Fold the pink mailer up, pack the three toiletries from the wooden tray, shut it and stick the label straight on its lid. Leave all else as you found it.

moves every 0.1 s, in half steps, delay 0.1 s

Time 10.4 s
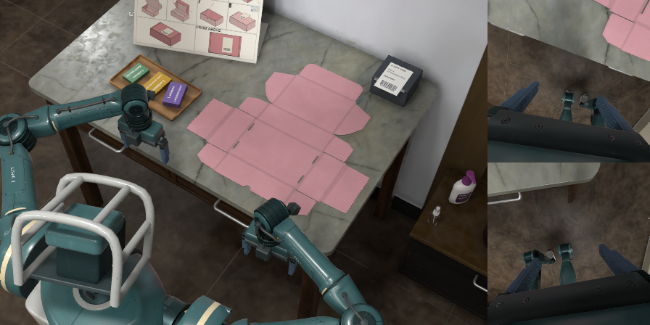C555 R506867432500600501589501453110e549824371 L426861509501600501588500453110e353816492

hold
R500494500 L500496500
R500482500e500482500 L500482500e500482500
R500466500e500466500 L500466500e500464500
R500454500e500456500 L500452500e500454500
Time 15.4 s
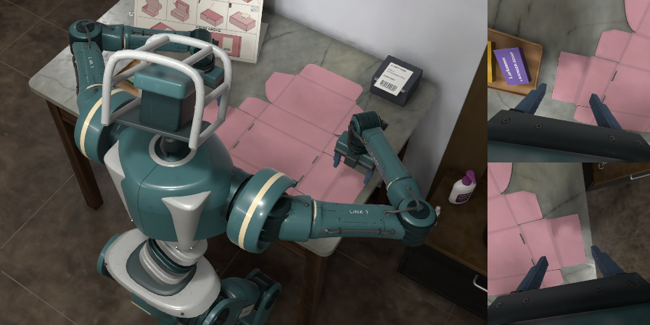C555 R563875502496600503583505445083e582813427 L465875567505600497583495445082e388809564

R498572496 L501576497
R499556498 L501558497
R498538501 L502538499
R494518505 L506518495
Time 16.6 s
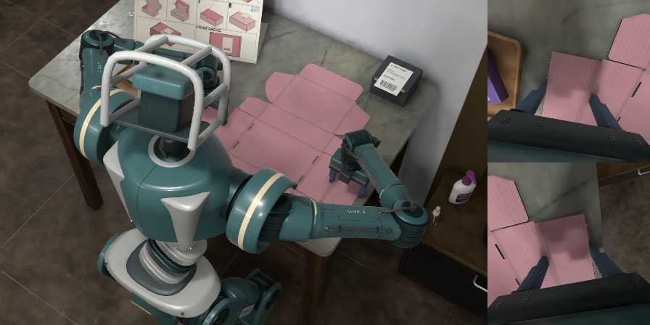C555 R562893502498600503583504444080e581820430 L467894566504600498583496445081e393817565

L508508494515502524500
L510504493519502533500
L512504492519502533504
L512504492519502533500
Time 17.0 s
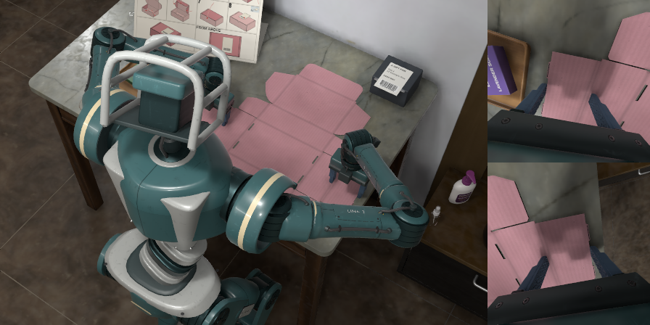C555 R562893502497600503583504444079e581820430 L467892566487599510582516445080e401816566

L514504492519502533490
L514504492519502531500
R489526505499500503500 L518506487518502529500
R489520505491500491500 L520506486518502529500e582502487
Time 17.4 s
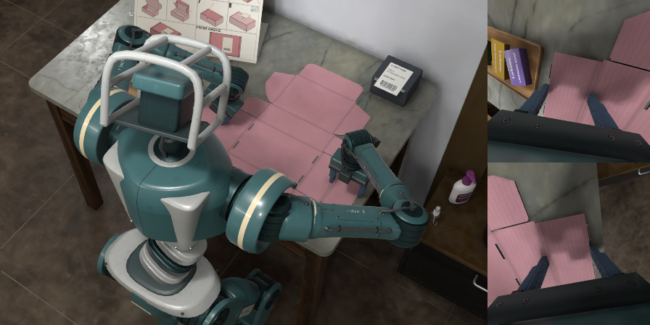C555 R562893502498600503583504444079e581820430 L467889566464590525575544451074e416815567

R490514507484500479497 L520508486516502530500e588496482
R488512508479500472500 L520508486515502528500e589490477
R488510508478500471496 L520506486513504525507e579488475
R488510508477500469500 L519484485504508514500e548464485
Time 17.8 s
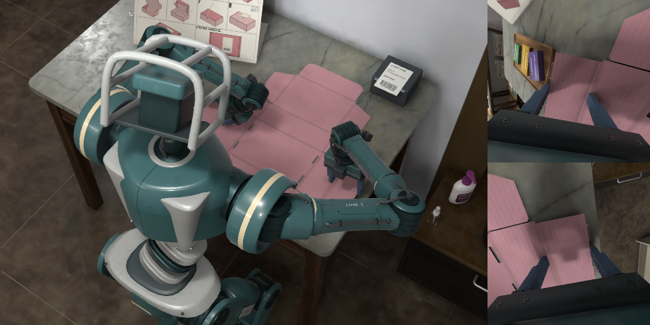C555 R562891502513599492582484444079e580820437 L469887565443573538561568461071e434813563

R486508508477500469500 L518464481491512500500e517448499
R488510508477500469500e476510577 L515470475485520496500
R490510507477498469504e471504577 L511490471483528497500
R490510507477498469500e466496579 L513502470482532495500
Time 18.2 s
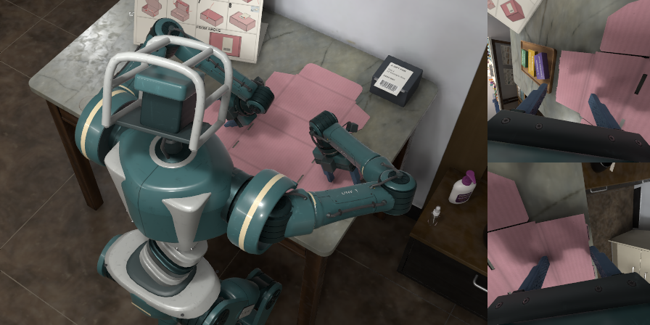C555 R560888503535591477575458449077e577820451 L472881560446573542554568451079e440805562

R490512507477498469500e463496578 L515506469481532498500
R490514507478498471500e459492578 L515504469481532498500
R491510509481498473510e459490569 L514504467483532497500
R496490511491498489505e479466540 L515504469483532497500
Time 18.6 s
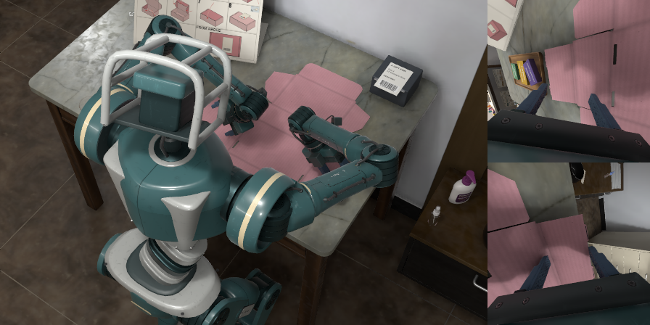C555 R559886504553577464563436456074e570817467 L474882553457579543543560433079e439803562

R499470516502498504500e497440517 L515506469481532498500
R499476527512498517500e506446499 L514504467481530498500
R501490537518500525500e513466485 L511502466483530497503
R503502540520500530500e516490477 L513504466483532497500
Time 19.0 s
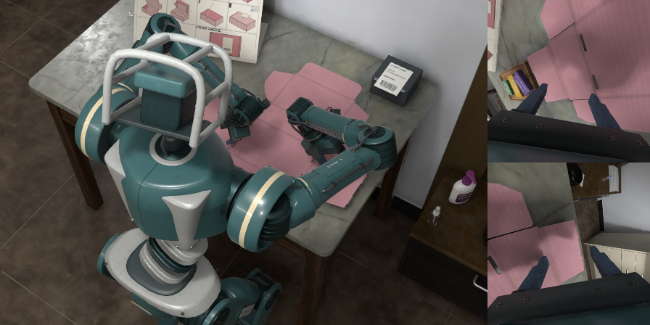C555 R558881509552578465565437457079e568808472 L477882545471587541524548416079e438802563

R504506542520500530500e517500475 L513504466483532497500
R504506542520500530500 L513504466482532495500
R501508541520500528500 L511506466482532495500
R501506541520500528500 L511504466483530497500
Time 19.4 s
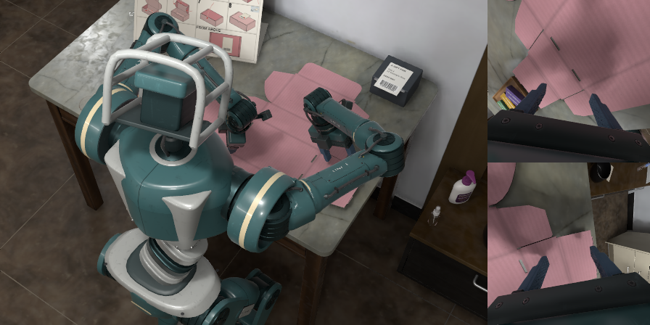C555 R559882518532592478576461449079e571806467 L480883538483592535503536407082e437802563

R501506541520500530500 L511504466481530498500
R503506540520500530500 L513504466481532498500
R502506543520500528500 L513504466483532497500
R502508543520500528500 L513504466483532497500
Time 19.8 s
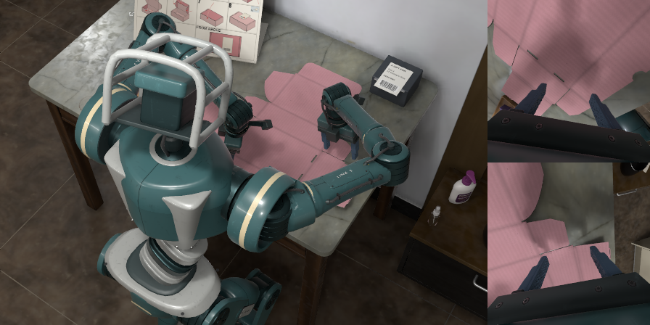C555 R559883526514599490582483445079e574808463 L482883531491596527484525405082e435802564

R502506539519500527500 L511504466483532497500
R502504523512500517500 L512504468483532497500
L514504467483532497500
L513504466481530498500
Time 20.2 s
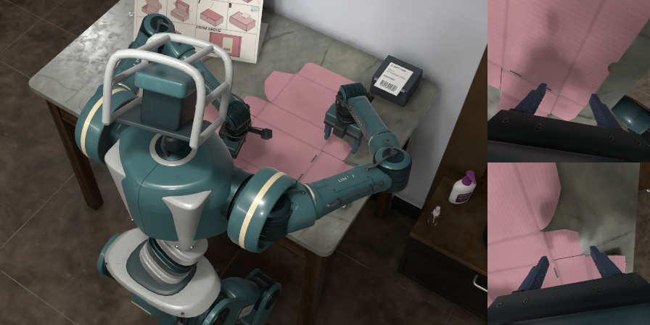C555 R559884534496600503583505444079e574812460 L485884523500599514459513410082e434804564

R500500500 L511504466483528497500
L506502480490518498500
hold
hold
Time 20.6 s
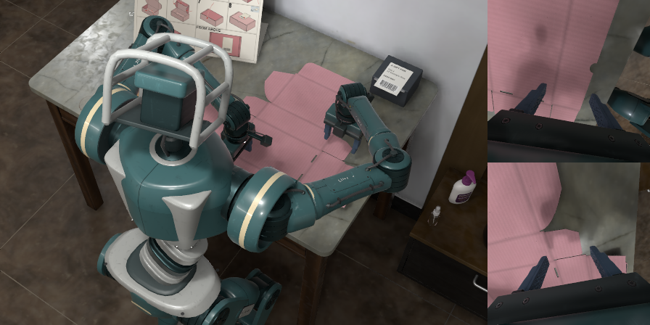C555 R559884534496600503583505444079e574812460 L487884517503600505444505417082e433806564

hold
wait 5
R494530501 L492530497
R489554501 L486558493
R492552502 L489554494
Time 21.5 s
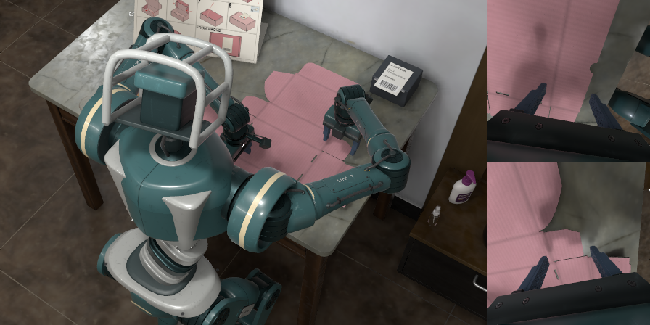C555 R558888534496600502583505444079e574813461 L486889517503600505444505417082e433807564

R496532502 L497534499
R492516506 L503516507e502502499
R486510508 L508510512
R488518508 L508518514
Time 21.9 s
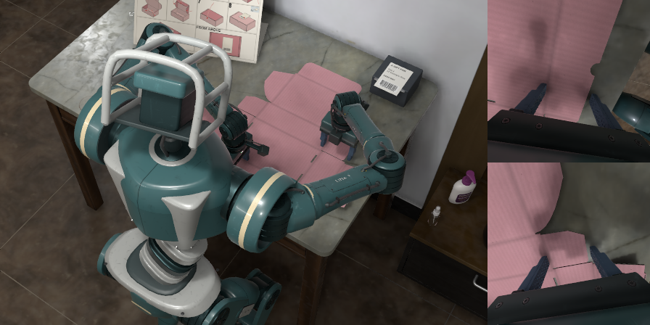C555 R557893535496600503583505444079e572817463 L485894517502600504444504417083e433811564

R493528503501500502496 L508526514504498498496
R493530503 L508528514
R493530503 L509528516
R491530504 L510528517
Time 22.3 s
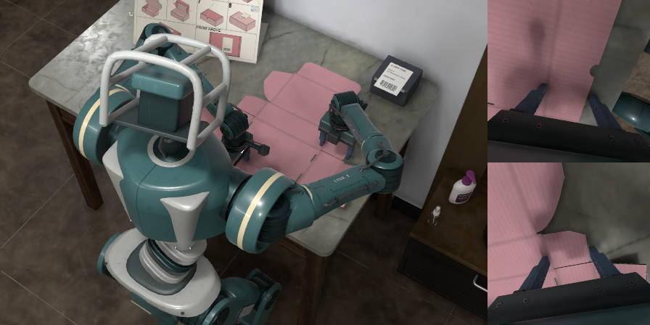C555 R557893535497600503583505444076e572817463 L485894516502600502444503418082e433811564

L510526517504498498496
L510522517492498506500
L509516516479498516497
L507512515470498520500
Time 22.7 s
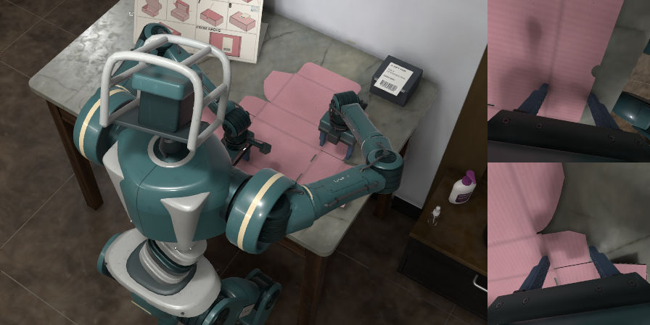C555 R557893535497600503583504444076e572817463 L486894517500600500444500417076e433811564

L507510515468500521500
L507508515466500522500
L507508515467500524500
L507508516467498524500
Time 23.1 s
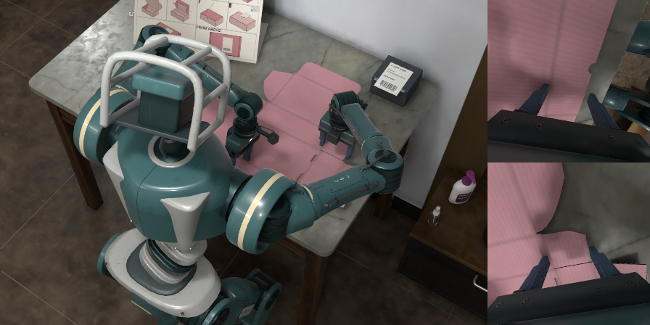C555 R557893535497600503583504444076e572817464 L486891518484596476446471421074e432813564

L509508516466498522500e516526491
L507508516466498522500e519526489
L508510518468498521497
L508510518470500520500
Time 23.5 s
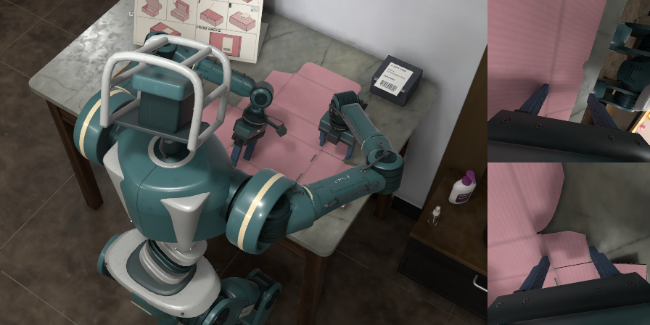C555 R557893535497600503583504444076e572817463 L487888519469583454453445431073e435817562

L507504515472498520509
L507480515483496512500
R491528504498500501497 L508460514499490503500
R493524503491500489500 L505464506510480498494
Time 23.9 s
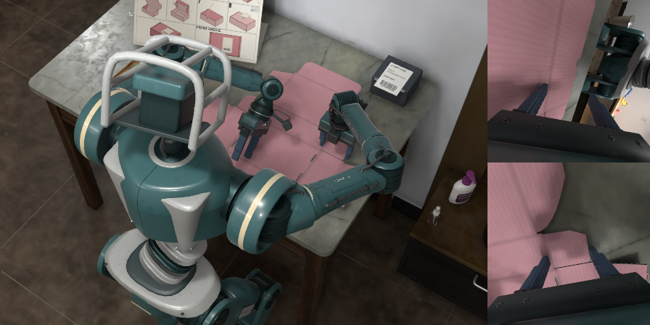C555 R556893535496600503583505444074e572817463 L488884522461572442461430440077e439821560

R493518503485500476500 L500482491514474498488e464470518
R493514503479500468500 L498496490516470497500e464474517
R493512503476500467497 L498502490518468496494e463478515
R494512505476500467500 L497502488518468496500
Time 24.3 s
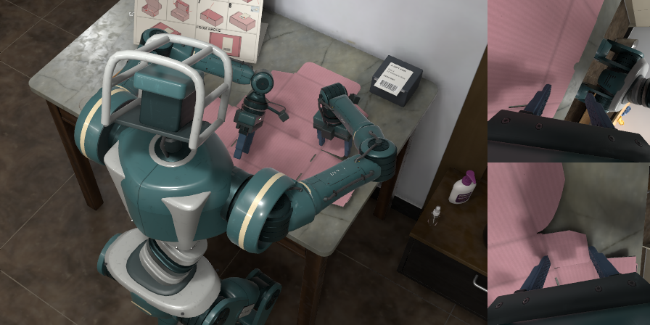C555 R556891536512599492582485445074e568815470 L488880520475579444473438426061e432816564

R492510506476500467496 L497502488519468498494
R492510506478500466500 L498502490519468498500
R492512506478500466500 L498502490519468498494
R493512508479500468500 L498502490518468496500
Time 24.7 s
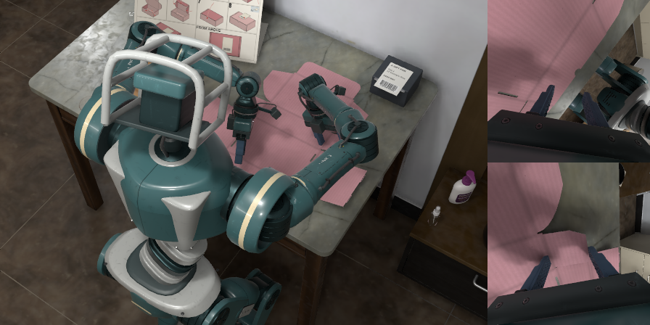C555 R555889536535591476575458449072e559813481 L487880517489587452492451413049e425811566

R493512508479500468495 L497502488518468496494
R493514508481498467500 L499502487518468496500e495468502
R493512508483498473506 L499502489517468499494e501468502
R487494506491500489500 L499500489517470499500e503478501
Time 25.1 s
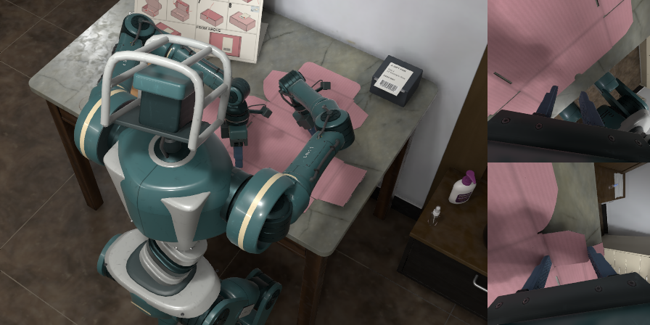C555 R553886537555574462562433458069e546815492 L486880514503593463512463408037e422806567

R482480504499500507508 L498500490518468496494e505480498
R465484501504502523500 L497502488520468495500e514480496
R459494497507506530500 L495504485519468498494e519482498
R457504498506506532500 L498504486519468498500e528488494
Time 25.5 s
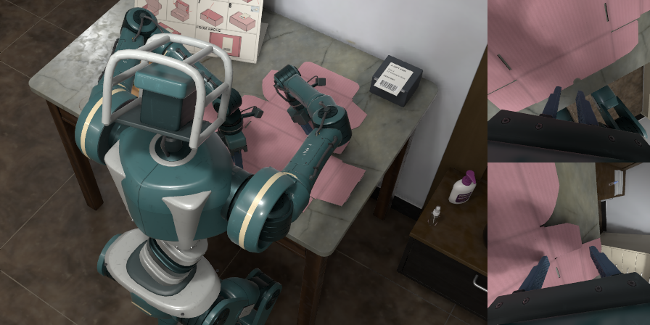C555 R548883537549578461566438458077e544813493 L486880511512597478533475409025e423801567

R455508498504506533503 L496506486518468496495e532490492
R453510499505506535500 L496508486518468496500e537500490
R453506499507508534500 L497506488520466495494e540504491
R454510497505508535500 L496508486518466496500
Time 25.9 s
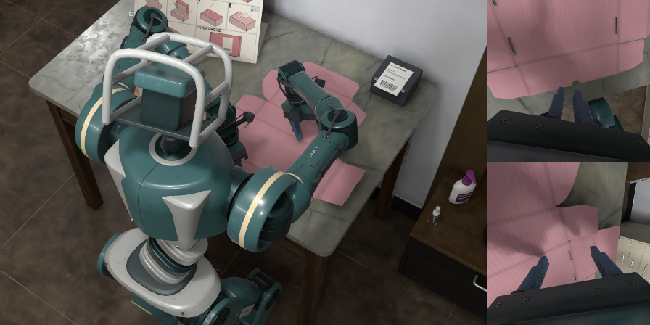C555 R538884537525589463577458453080e548813490 L485881508517598495554486417014e430799565

R455510498505506535503 L498506486518468496496
R453508499504506533500 L498506486519468498500
R453508497504506533500 L496508486519468498493
R454508497504506533500 L496508486518468496500
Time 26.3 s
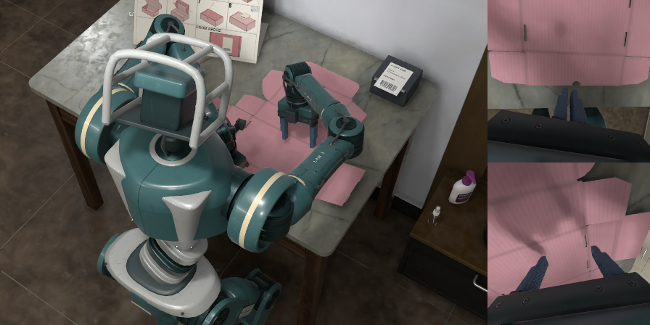C555 R528885537500594465583480448083e552817487 L484883505518597513572495431002e441802562

R460510499505506531500 L496506486518470496500
R471520498504504523500 L498504492512482497500
R484528499502502514500
R491532500
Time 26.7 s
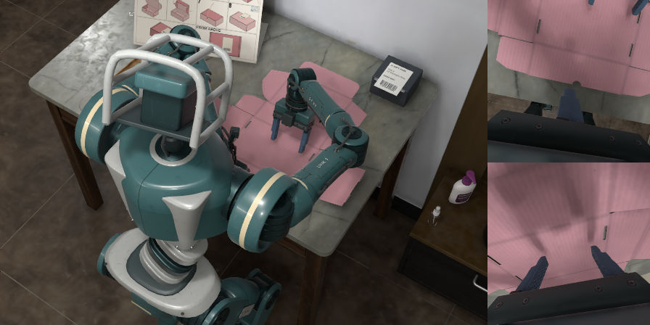C555 R521889536481593468583498444083e554821484 L484884502518595526583500444000e451806556

R498532501
R500522500
hold
hold
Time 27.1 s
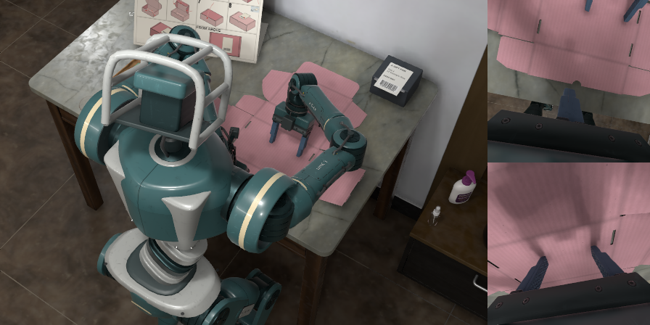C555 R520892536478593469583501444083e553824484 L484884502518595526583500444000e451806556

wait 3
L501500502
hold
hold
L502502508500514504510
L501502513499530507515
L500502515500536509500
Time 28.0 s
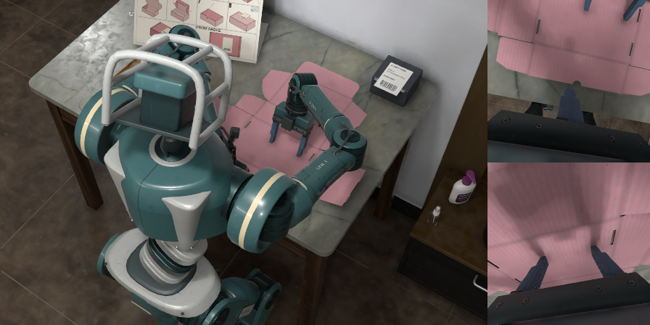C555 R520892536478593469583501444083e553824484 L484884503517595525580501440002e450806556

L500504513500536509511e486474508
L500504513500536509500e486472508
L500504513500536509507e484476509
L500504515500536509500e485478507
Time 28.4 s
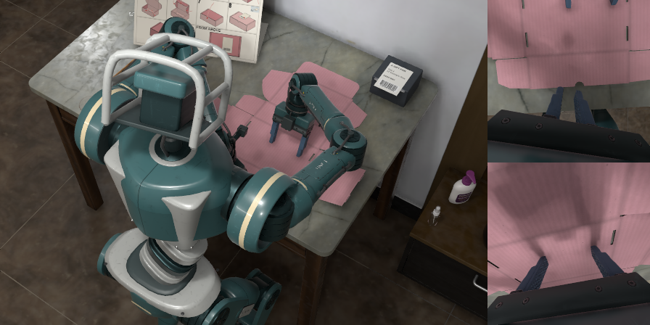C555 R520892536478593469583501444083e553824484 L483884505518596520561505421022e447801558

L500502515498536510508
L500502513498536510500
L500504513500536509507
L500504513500536509500
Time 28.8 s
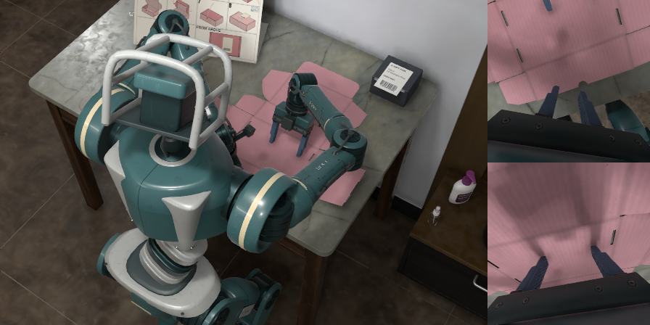C555 R520892536478593469583501444083e553824484 L483885508516598515537508407037e444796560

L500502513500536509508
L500502513500536509500e492480502
L500504513500536509507e496476500
L500504513500536509500
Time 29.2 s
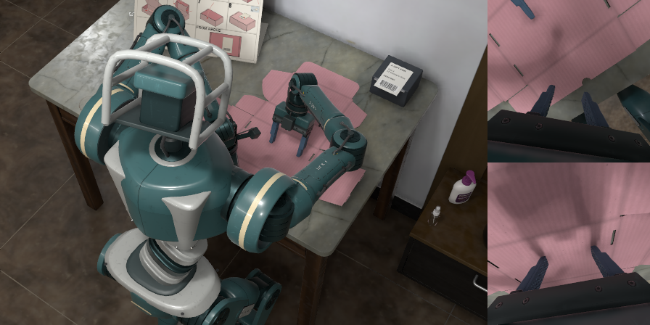C555 R520892536478593469583501444083e553824484 L483885511513598511510510401052e441792560

L500504513500536509507
L502504514500536509500
L501502513498536510508
L500502513498536510500
